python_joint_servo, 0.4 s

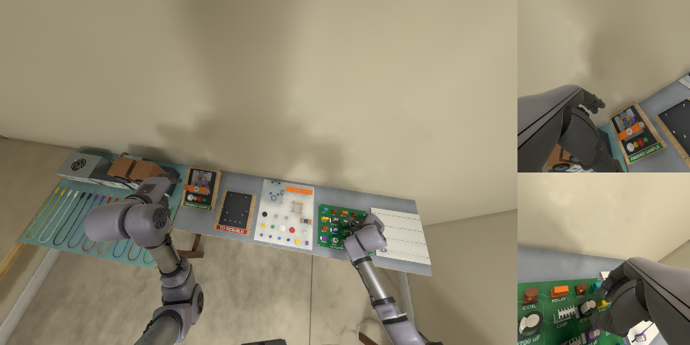R joints -26 25 100 -17 -61 80, 307 -490 101, 3 -3 -100, 50 -86 4, 26, tips 15 26 124, 22 67 125, 5 67 125, -11 40 66, -27 38 59. L joints 8 -1 139 2 -106 -9, 428 265 374, 6 6 -100, -99 15 -5, 96, tips 15 12 123, 26 -105 124, 5 -106 125, -16 -106 122, -40 -102 103. Torso joints 738. Base. Head -6 64. Camera 221 -6 930, 43 -4 -90, -10 -100 0
right.servo_j([-0.446, 0.429, 1.752, -0.304, -1.065, 1.404])
right.gripper.move(0.026)
right.move_thumb(0.015, 0.026, 0.124)
right.move_index(0.022, 0.067, 0.125)
right.move_middle(0.005, 0.067, 0.125)
right.move_ring(-0.011, 0.040, 0.066)
right.move_little(-0.027, 0.038, 0.059)
left.servo_j([0.139, -0.014, 2.422, 0.034, -1.859, -0.157])
left.gripper.move(0.096)
left.move_thumb(0.015, 0.012, 0.123)
left.move_index(0.026, -0.105, 0.124)
left.move_middle(0.005, -0.106, 0.125)
left.move_ring(-0.016, -0.106, 0.122)
left.move_little(-0.040, -0.102, 0.103)
torso.move(0.738)
base.move(0.000, 0.000, 0.000)
head.move(-0.099, 1.122)

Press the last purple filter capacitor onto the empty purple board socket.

right.servo_j([-0.720, 0.703, 1.755, -0.195, -0.923, 1.717])
right.move_ring(-0.012, 0.041, 0.066)
left.servo_j([0.139, -0.016, 2.422, 0.031, -1.858, -0.160])
